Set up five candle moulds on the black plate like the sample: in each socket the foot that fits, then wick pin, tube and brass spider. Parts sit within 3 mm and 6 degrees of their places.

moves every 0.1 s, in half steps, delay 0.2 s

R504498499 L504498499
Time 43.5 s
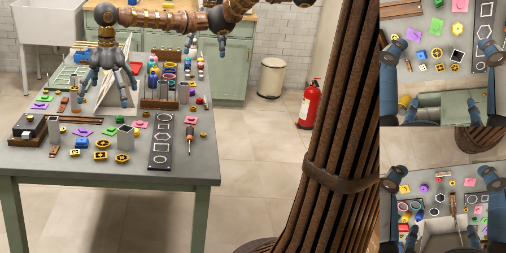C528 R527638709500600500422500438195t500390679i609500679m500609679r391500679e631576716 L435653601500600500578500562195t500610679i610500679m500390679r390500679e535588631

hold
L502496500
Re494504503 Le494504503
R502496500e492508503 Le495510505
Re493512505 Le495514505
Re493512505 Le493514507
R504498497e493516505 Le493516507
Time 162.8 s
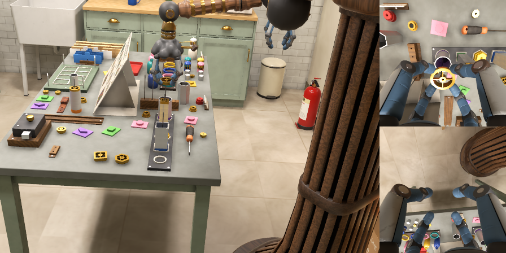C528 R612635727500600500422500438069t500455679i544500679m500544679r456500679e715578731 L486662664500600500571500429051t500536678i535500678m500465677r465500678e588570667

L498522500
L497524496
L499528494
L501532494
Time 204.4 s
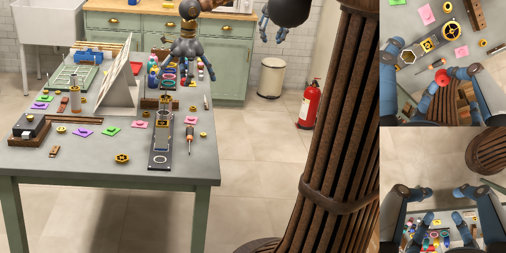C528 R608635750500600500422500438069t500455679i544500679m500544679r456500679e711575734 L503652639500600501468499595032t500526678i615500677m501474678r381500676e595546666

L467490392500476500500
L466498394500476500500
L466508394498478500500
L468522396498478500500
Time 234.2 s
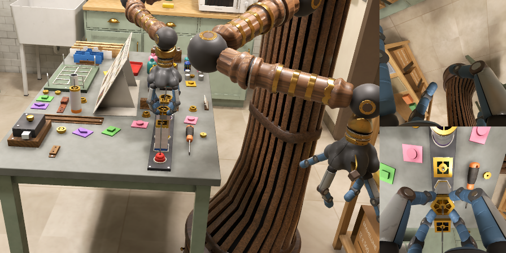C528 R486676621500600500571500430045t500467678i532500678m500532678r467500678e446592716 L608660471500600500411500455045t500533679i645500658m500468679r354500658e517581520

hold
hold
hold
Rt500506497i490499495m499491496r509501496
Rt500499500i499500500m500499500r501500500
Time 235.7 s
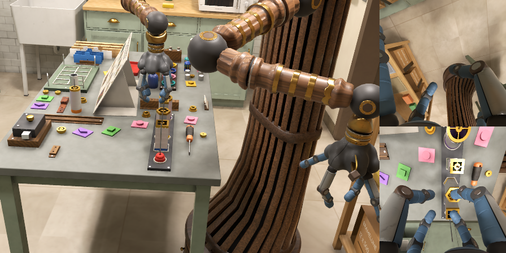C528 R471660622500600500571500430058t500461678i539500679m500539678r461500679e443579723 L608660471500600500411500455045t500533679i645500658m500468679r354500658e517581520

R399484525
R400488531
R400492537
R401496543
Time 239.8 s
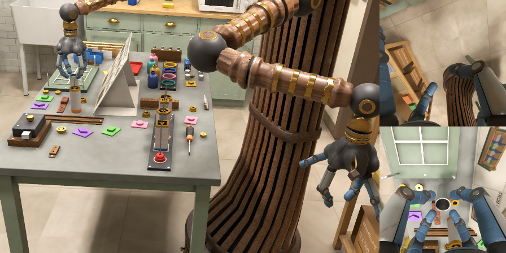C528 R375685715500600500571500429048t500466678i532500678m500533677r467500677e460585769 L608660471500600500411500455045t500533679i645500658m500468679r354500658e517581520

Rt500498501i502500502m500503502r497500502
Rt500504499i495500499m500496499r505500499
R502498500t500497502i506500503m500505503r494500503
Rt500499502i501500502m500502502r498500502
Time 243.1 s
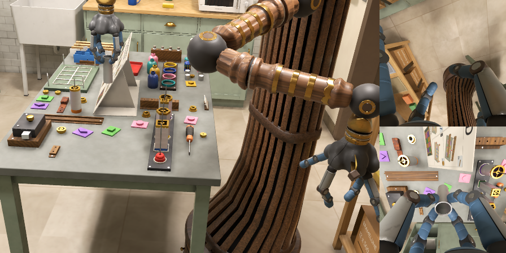C528 R432636645499600501570501429032t500475679i527500679m500527679r475500679e447561750 L608660471500600500411500455045t500533679i645500658m500468679r354500658e517582520

R568478417e476494423
R568476417e479494414
R568476417e482496410
R569476419498500500500e486492409
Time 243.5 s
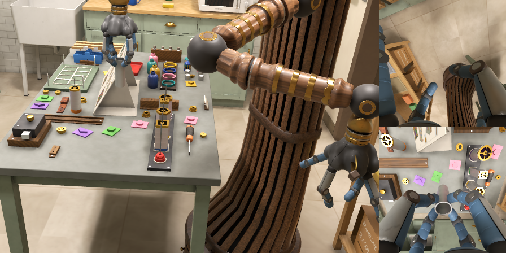C528 R445632628500600501570501429032t500475679i527500679m500527679r475500679e442559732 L608660471500600500411500455045t500533679i645500658m500468679r354500658e517582520

R569480419e490492406
R569478419e494494404
R566476417m500478488r520501489e499494401
R568482417e503498400
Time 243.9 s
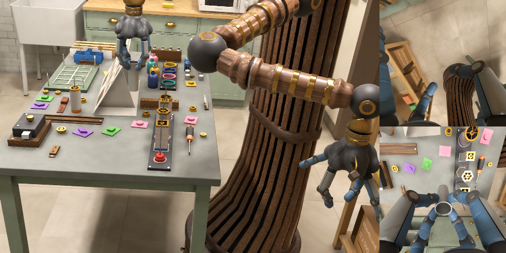C528 R462626607499600501570501429032t500475679i527500679m500527679r475500679e440556712 L608660471500600500411500455045t500533679i645500658m500468679r354500658e517581520

R569492419e509500400
R569510421e513508401
R563530424e518518404
R553556435e520534418
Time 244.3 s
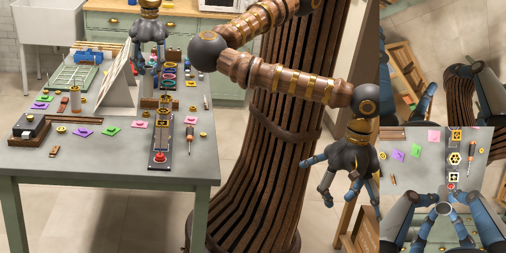C528 R475626591499600501570501429032t500475679i527500679m500527679r475500679e442556689 L608660471500600500411500455045t500533679i645500658m500468679r354500658e517581520

R541578451e517548441
R526594474e514554461
R513606490e510564484
R504606499e509566495
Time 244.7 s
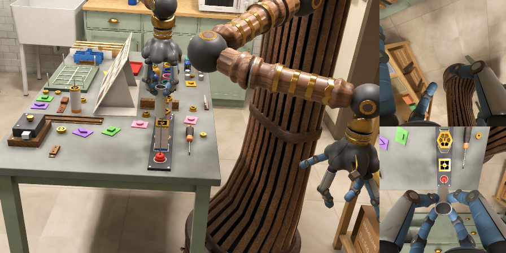C528 R485643579500600501570501429032t500475679i527500679m500527679r475501679e446565675 L608660471500600500411500455045t500533679i645500658m500468679r354500658e517581521

R501604504e510560497
R501586504e508550501
R501562504e508534497
R501532504
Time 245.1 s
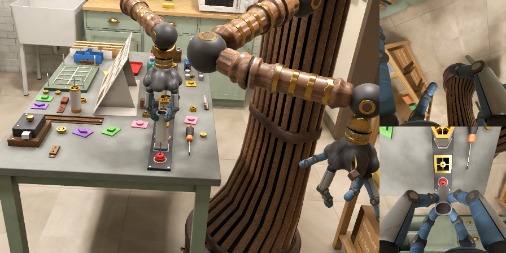C528 R485665578500600500571500429032t500475679i527500679m500527679r475501679e448577674 L608660471500600500411500455045t500533679i645500658m500468679r354500658e517581521

hold
hold
hold
hold
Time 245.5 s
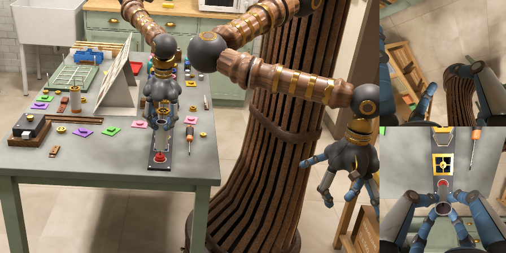C528 R485669579500600500571500429032t500475679i527500679m500527679r475501679e448579674 L608660471500600500411500455045t500533679i645500658m500468679r354500658e517581520

hold
R501498504
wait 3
R503512506
R503526506
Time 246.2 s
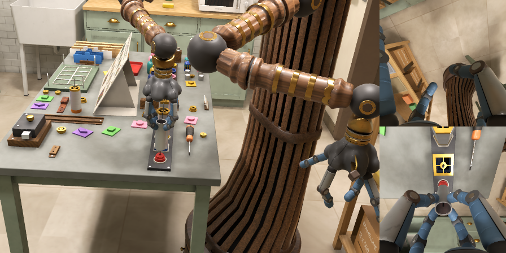C528 R485669579500600500571500429032t500475679i527500679m500527679r475501679e448579675 L608660471500600500411500455045t500533679i645500658m500468679r354500658e517581520

R501530504
R501524504
R503520504
R503516504
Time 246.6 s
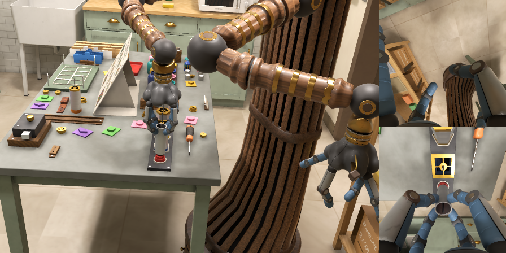C528 R485675579500600500570500429032t500475679i527500679m500527679r475501679e449583675 L608660471500600500411500455045t500533679i645500658m500468679r354500658e517581520

R500516502
R500514502
R502508502
hold
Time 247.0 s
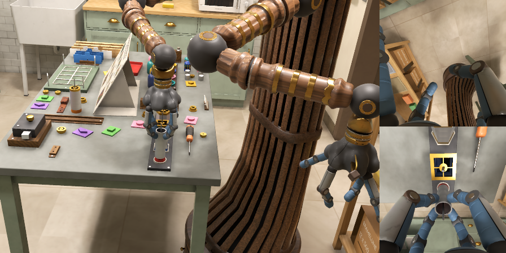C528 R485679579500600500570500429032t500475679i527500679m500527679r475500679e450585675 L608660471500600500411500455045t500533679i645500658m500468679r354500658e517581520

Rt500513493i479502489m501478488r520501489
hold
Rt500510495i484502492m501483492r515501492
Rt500504499i494500498m500494498r505500498
R501498504t500499500i501500500m500501500r499500500
R501496504t500499500i501500500m500501500r499500500
R500494502t500498500i502500500m500502500r499500500
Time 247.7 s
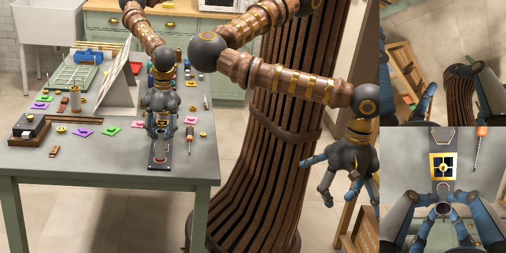C528 R485679579500600500570500429035t500474679i528500679m500528679r473500679e450585675 L608660471500600500411500455045t500533679i645500658m500468679r354500658e517581521

R500474502t500498499i502500499m500502499r498500499e497482494
R496448503t500494499i505500499m500505499r494500499e492468499
R484422502i505500500r495500500e489458506
R466410503i503500500m500503500e487454510
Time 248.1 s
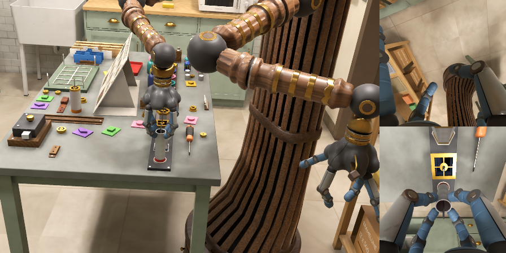C528 R484673579499600500571500429040t500471679i530500678m500530678r471500678e449581675 L608660471500600500411500455045t500533679i645500658m500468679r354500658e517581520

R438420505e487458518
R416444507e487468524
R400472509e491482522
R395494514e493492521
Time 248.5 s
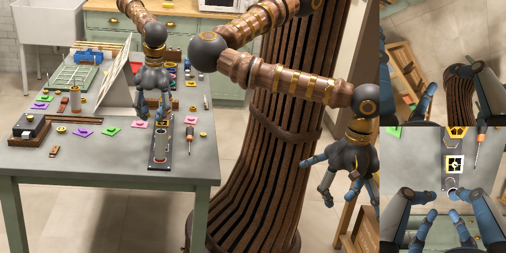C528 R469656579500600500571500429047t500467678i533500678m500533678r468500679e445572680 L608660471500600500411500455045t500533679i645500658m500468679r354500658e517581521

R394510520e495504521
R397520526e496510525
R401528529e497514521
R402534535e498518516
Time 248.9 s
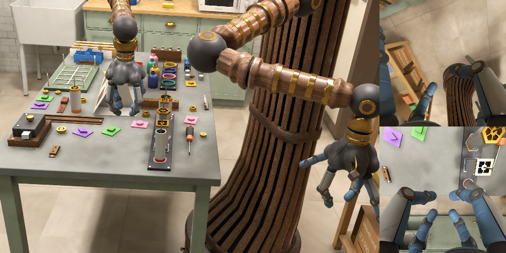C528 R445660583500600500571500429047t500467678i533500678m500533678r468500679e444572686 L608660471500600500411500455045t500533679i645500658m500468679r354500658e517581520

R407536538e499518520
R410540544e500524516
R412542548e501522518
R415542551
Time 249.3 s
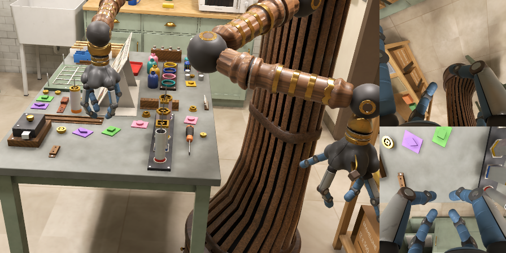C528 R427667590500600500571500429047t500467678i533500678m500533678r468500679e443576691 L608660471500600500411500455045t500533679i645500658m500468679r354500658e517581520

R418544557
R420544559
R423544564e504524516
R427544568e504522514
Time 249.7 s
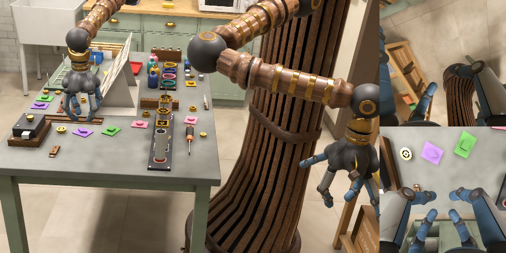C528 R406679602500600500571500429047t500467678i533500678m500533678r468500679e443581697 L608660471500600500411500455045t500533679i645500658m500468679r354500658e517581520

R430546569e506526513
R434550573e505528509
R438550572e507528505
R444550569e508530501
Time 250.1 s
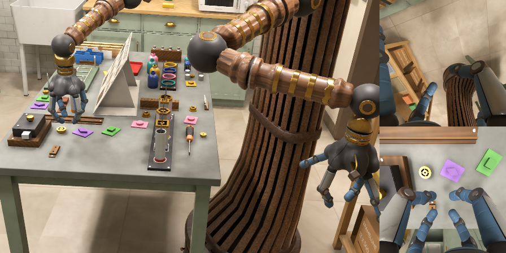C528 R392688615500600500571500429047t500467678i533500678m500533678r468500679e444586701 L608660471500600500411500455045t500533679i645500658m500468679r354500658e517581520

R460548555e509530493
R477540536e508524485
R493522517e506516485
hold
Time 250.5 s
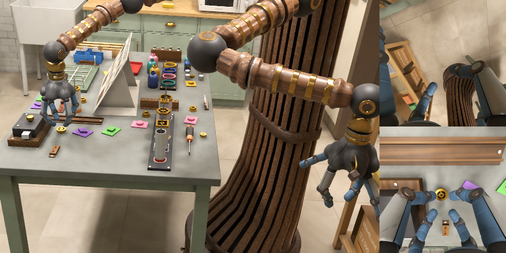C528 R382699627500600500571500429047t500467678i533500678m500533678r468500679e446591702 L608660471500600500411500455045t500533679i645500658m500468679r354500658e518581520

hold
hold
R503508504t500501500i499500500m500499500
R503520504t500503499i496500499m500496499r505500498
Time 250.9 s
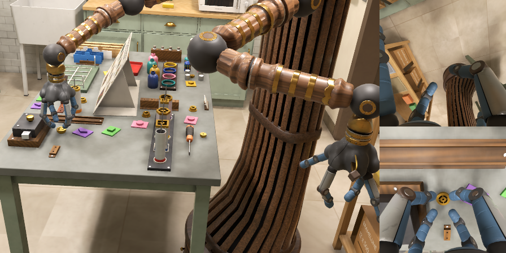C528 R382699627500600500571500429047t500467678i533500678m500533678r468500679e446592702 L608660471500600500411500455045t500533679i645500658m500468679r354500658e518581520

R504526501t500501500i499500500m500499500r500499500
R504526501t500503499i495500498m500495498r506500498
R502522502t500499501i501500501m500501501r498500501
R502514502
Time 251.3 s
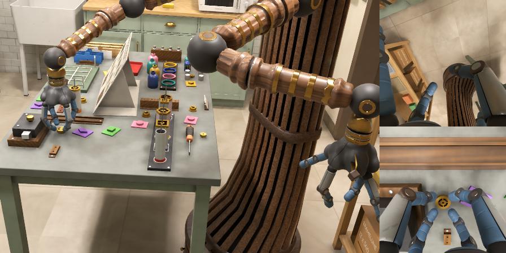C528 R382706627500600500570500429041t500469678i530500677m500530677r471500678e447595700 L608660471500600500411500455045t500533679i645500658m500468679r354500658e517581520

hold
hold
hold
hold
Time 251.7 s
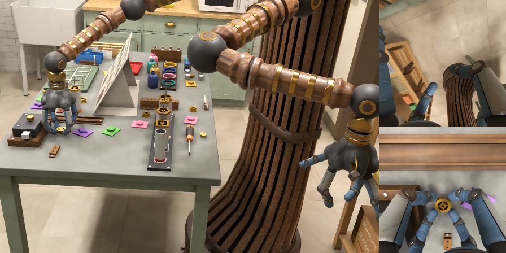C528 R382707627500600500571500429044t500468679i532500679m500532679r468500679e448597699 L608660471500600500411500455045t500533679i645500658m500468679r354500658e518581520

Rt500503500i497500500m500497500r503500500
Rt500505500i495500500m500495500r505500500
R503498504t500505500i495500500r505500500
Rt500505500i495500500m500495500r505500500
Rt500505500i495500500m500495500r505500500
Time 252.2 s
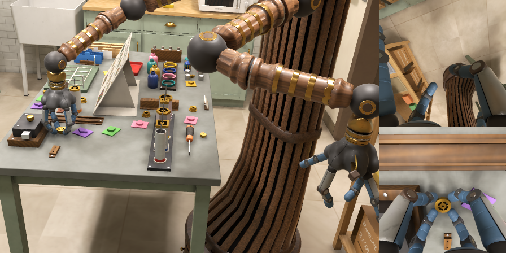C528 R382707627500600500571500429036t500473679i528500679m500528679r472500679e448597699 L608660471500600500411500455045t500533679i645500658m500468679r354500658e517581520

Rt500503498i495500497m500495497r505500497
Rt500508495i487500493m500487493r513500493
Rt500513493i480500489m500480489r520500489
R502494502t500513493i480501489r520500489
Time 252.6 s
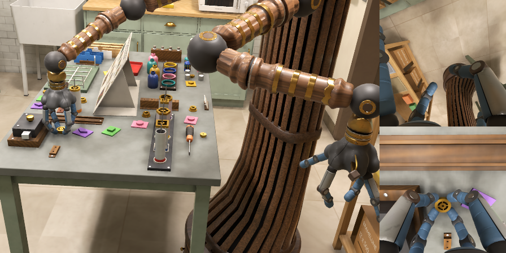C528 R382707627500600500570500429033t500474679i526500679m501527679r474500679e448597699 L608660471500600500411500455045t500533679i645500658m500468679r354500658e517581520

R502472502m499481490
R506446499r519499490
R521420493e483456521
R542408486e482450529
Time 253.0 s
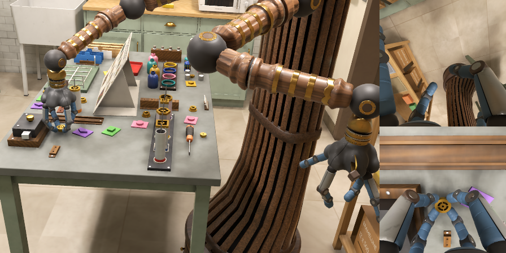C528 R382702627499600500570501429031t500475678i526500678m501526678r475501678e446594702 L608660471500600500411500455045t500533679i645500658m500468679r354500658e518581520

R559410475500500498500e485452522
R572422469
R583434461
R589444458
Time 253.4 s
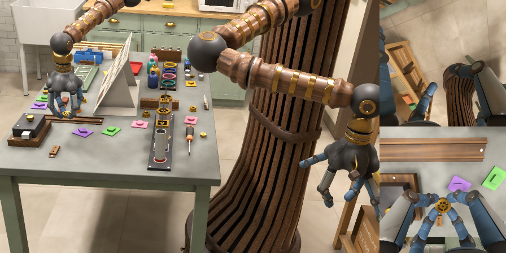C528 R396681621499600500570501429031t500475678i526500678m501526678r475500678e443583710 L608660471500600500411500455045t500533679i645500658m500468679r354500658e518581520

R593452458e494476489
R597458457
R598464455
R598468455
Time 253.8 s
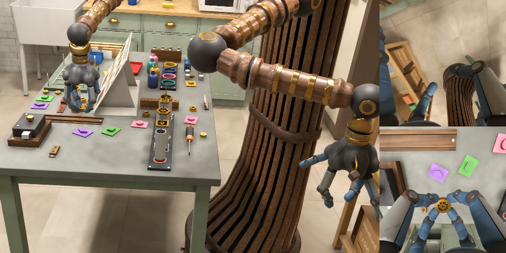C528 R414673612499600500570501429031t500475678i526500678m501526678r475500678e442577711 L608660471500600500411500455045t500533679i645500658m500468679r354500658e517581520

R600472454e500496462
R600474454e500492460
R600476454e501494453
R600478454e503496451
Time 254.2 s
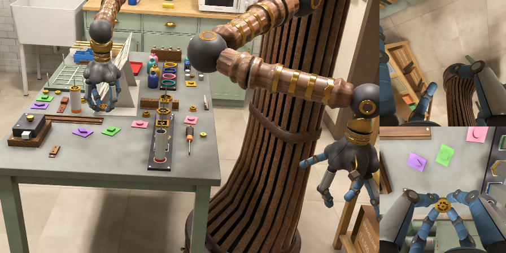C528 R435666602499600500570501429031t500475678i526500678m501526678r475500678e442575705 L608660471500600500411500455045t500533679i645500658m500468679r354500658e517581520

R598478455
R599480457
R600480454
R600482454e512500433
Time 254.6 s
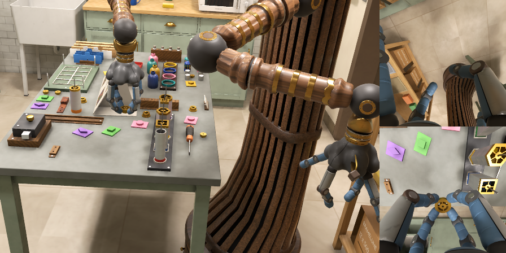C528 R457662592499600500570500429031t500475678i526500678m501526678r475500678e442575694 L608660471500600500411500455045t500533679i645500658m500468679r354500658e517581520

R601486456e514498431
R595490457e516504435
R574502469e518510443
R550512480
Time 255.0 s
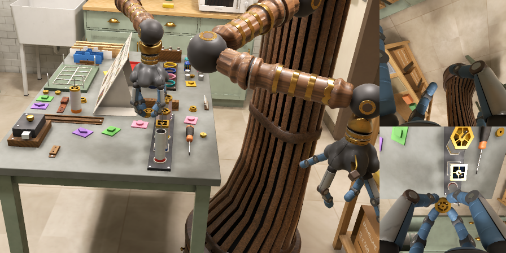C528 R479659582500600500570500429031t500475678i526500678m501526678r475500678e446574680 L608660471500600500411500455045t500533679i645500658m500468679r354500658e517581520

R523512492
R508504501
hold
R501498504
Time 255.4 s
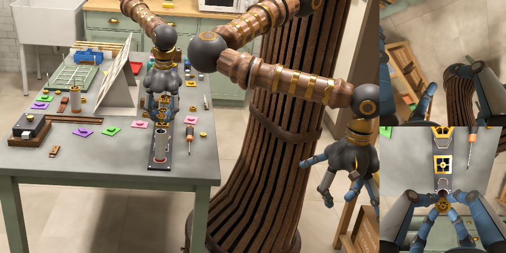C528 R485662579500600500570500429031t500475678i526500678m501526678r475500678e448576675 L608660471500600500411500455045t500533679i645500658m500468679r354500658e517581521

R500500502
R502508498
R501516496
R502520500
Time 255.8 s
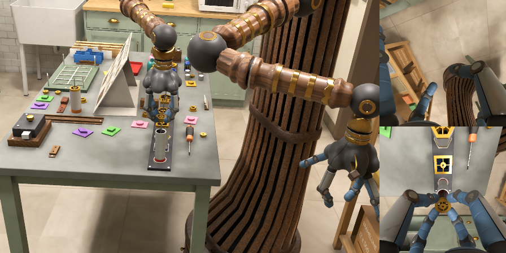C528 R485663578500600500570500429031t500475678i526500678m501526678r475500678e448577675 L608660471500600500411500455045t500533679i645500658m500468679r354500658e517581520

R501522504
R501530508
R500538510
R501530508i481502490m498481490r518498491
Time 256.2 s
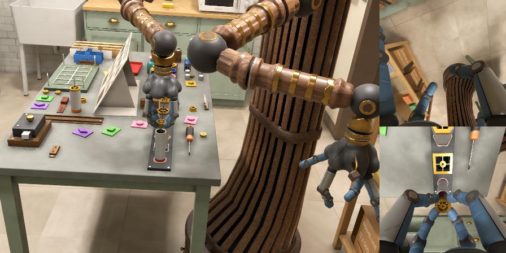C528 R485670579500600500570500429031t500475678i526500678m501526678r475500678e449580675 L608660471500600500411500455045t500533679i645500658m500468679r354500658e517581521

R501516504
R502512502e503502493
R502510502
R503504504
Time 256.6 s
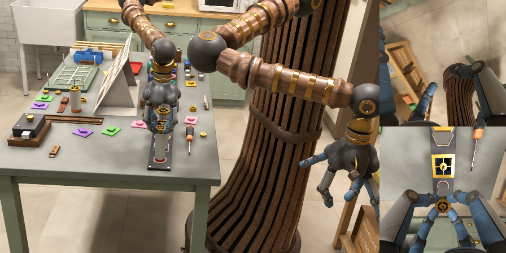C528 R485674579500600500570500429031t500475678i525500678m500526678r474500678e449583675 L608660471500600500411500455045t500533679i645500658m500468679r354500658e517581520

R501500504
Rr519500490
hold
Rt500509496i486500493m500485493r514500493
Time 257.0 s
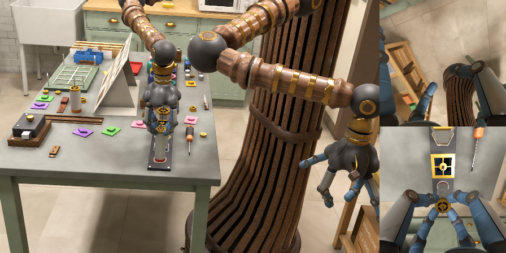C528 R485674579500600500570500429031t500475678i525501678m500526678r474500678e449583675 L608660471500600500411500455045t500533679i645500658m500468679r354500658e517581521

Rt500503499i495500498m500495498r505500498
R500498502t500499500i501500500m500501500r499500500
R500496502t500499500r499500500
R501494504t500498500i502500500m500502500r498500500
R501476504t500498499i502500499m500502499
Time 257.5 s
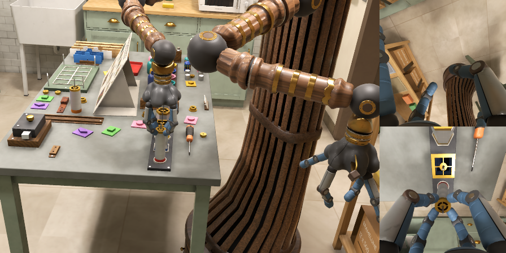C528 R485674579500600500570500429035t500473679i527500679m500528679r473500679e449583675 L608660471500600500411500455045t500533679i645500658m500468679r354500658e517581521

R496454503t500494500i506500500m500505500r494500500
R478432499t500493500i507500500m500507500r493500500
R457422496t500494501e489456506
R436430493r496500500e490456503
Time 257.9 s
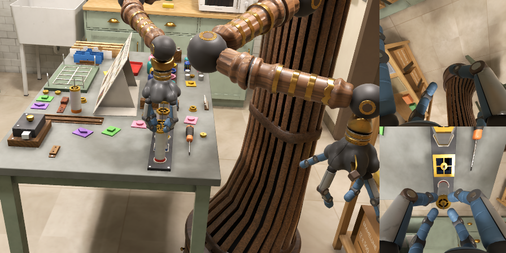C528 R484668579500600500570500429042t500469678i531500678m500531678r469500679e448579676 L608660471500600500411500455045t500533679i645500658m500468679r354500658e517581521

R420444492e493464505
R409458489t500499500i501500500e496474501
R405468490e498480498
R403474490e499486496
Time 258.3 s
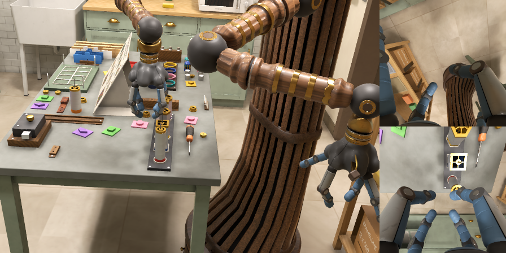C528 R468654577500600500571500429051t500465679i535500678m500536678r464500679e446570678 L608660471500600500411500455045t500533679i645500658m500468679r354500658e517581521

R401478491e502492488
R403482490e504490485
R403484490e505490481
R403484490e508492474
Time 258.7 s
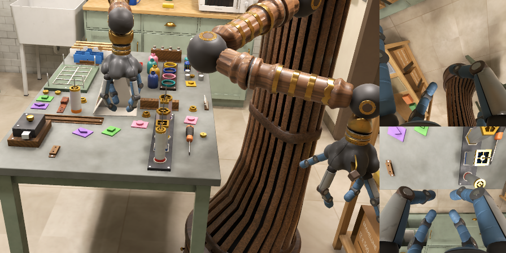C528 R447649573501600500571500429052t500464679i536500678m500536679r464500679e446567677 L608660471500600500411500455045t500533679i645500658m500468679r354500658e517581520

R409482489e511494466
R426486491e513496464
R447490496e510496474
R474494500e507502479
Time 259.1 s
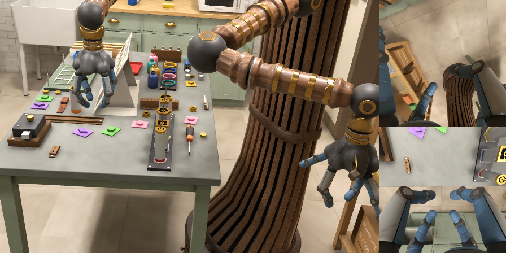C528 R426645570501600500570499429052t500464679i536500678m500536679r464500679e447566672 L608660471500600500411500455045t500533679i645500658m500468679r354500658e517581520

Re504504489
hold
hold
hold
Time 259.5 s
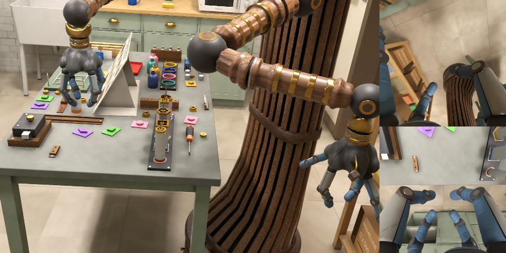C528 R421645569500600500570500429052t500464679i536500678m500536679r464500679e448565671 L608660471500600500411500455045t500533679i645500658m500468679r354500658e517581520

hold
hold
hold
hold
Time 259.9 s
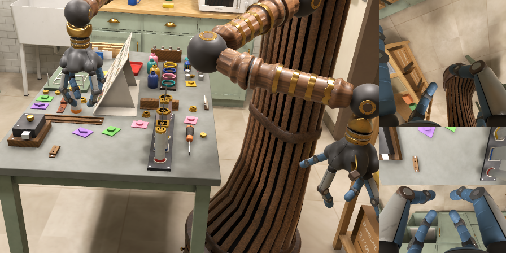C528 R421645569500600500570500429052t500464679i536500678m500536679r464500679e448565671 L608660471500600500411500455045t500533679i645500658m500468679r354500658e517581520

hold
hold
hold
hold
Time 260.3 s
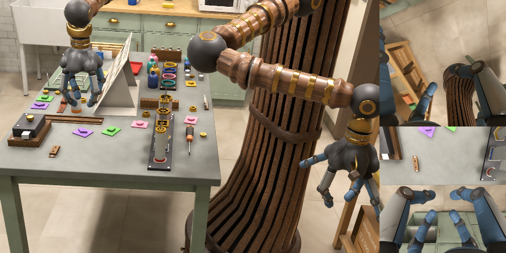C528 R421645569500600500570500429052t500464679i536500678m500536679r464500679e448565671 L608660471500600500411500455045t500533679i645500658m500468679r354500658e517581520

done
